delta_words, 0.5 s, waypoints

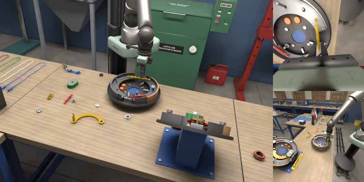R 74 611 1066, 0 100 0, 27 0 96, 15. Base. Camera 1507, 4 56 83, 100 -7 0

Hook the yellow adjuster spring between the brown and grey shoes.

R right 23 down 2 near 7 close 15 B500500500
